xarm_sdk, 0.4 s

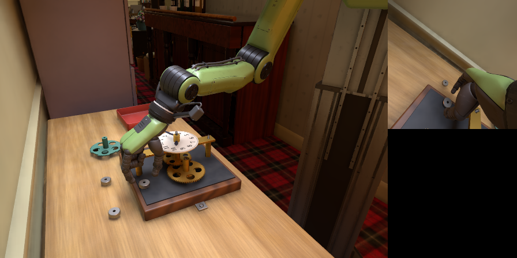R 560 -281 69, -1 0 -100, 94 -35 -1, 24, tips 15 20 124, 15 74 125, 6 43 74, -10 40 66. Base. Camera 848 127 430, -67 -59 -44, -67 75 1
arm.set_servo_cartesian([560.4, -280.6, 69.5, -179.5, -0.1, 69.7])
arm.set_gripper_position(210)
arm.move_thumb(14.9, 19.8, 124.3)
arm.move_index(15.5, 73.7, 125.2)
arm.move_middle(6.2, 43.4, 73.9)
arm.move_ring(-10.0, 40.3, 65.5)
base.move(0.0, 0.0, 0.0)

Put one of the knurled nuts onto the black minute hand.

arm.set_servo_cartesian([559.7, -280.6, 63.5, -179.6, -0.2, 69.7])
arm.set_gripper_position(216)
arm.move_thumb(14.9, 19.8, 124.5)
arm.move_index(15.4, 74.1, 125.1)
arm.move_middle(6.4, 43.4, 74.3)
arm.move_ring(-10.0, 40.3, 65.9)
